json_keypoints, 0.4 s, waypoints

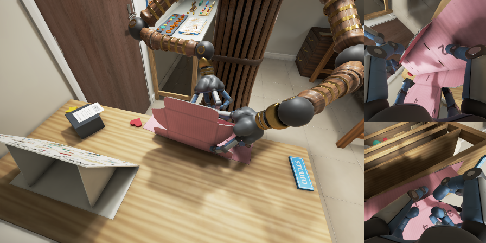R 593 -77 859, 55 30 -78, 69 36 63, 17, tips 0 -2 180, 35 0 132, 0 34 132, -35 0 132. L 687 -26 870, -24 -59 -77, 7 78 -62, 143, tips 0 80 179, 82 0 179, 0 -82 179, -83 -2 179. Base. Camera 1153 -67 1396, -66 -18 -73, -26 96 0
{"right": {"points": [526.4, -112.0, 952.3, 580.0, -83.2, 847.3, 605.8, -69.9, 870.7], "thumb": [0.0, -2.5, 179.9], "index": [34.6, 0.4, 132.1], "middle": [-0.2, 34.4, 131.9], "ring": [-34.6, 0.1, 131.9]}, "left": {"points": [716.3, 45.2, 962.5, 692.9, 38.0, 819.6, 681.5, -89.1, 920.5], "thumb": [0.0, 80.5, 178.6], "index": [81.7, 0.0, 178.6], "middle": [0.2, -81.8, 178.7], "ring": [-82.9, -2.4, 178.9]}, "base": [0.0, 0.0, 0.000]}

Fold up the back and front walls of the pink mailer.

{"right": {"points": [528.1, -112.2, 951.8, 587.7, -80.5, 852.1, 602.1, -73.1, 865.2], "thumb": [0.0, 4.1, 176.6], "index": [34.7, 0.4, 132.0], "middle": [-0.9, 34.4, 132.0], "ring": [-34.3, 0.1, 132.7]}, "left": {"points": [697.8, 29.7, 956.3, 693.3, 48.0, 805.1, 673.5, -111.0, 903.1], "thumb": [0.0, 105.7, 174.6], "index": [82.1, 0.0, 178.6], "middle": [0.2, -82.2, 178.7], "ring": [-78.7, -1.2, 179.0]}}
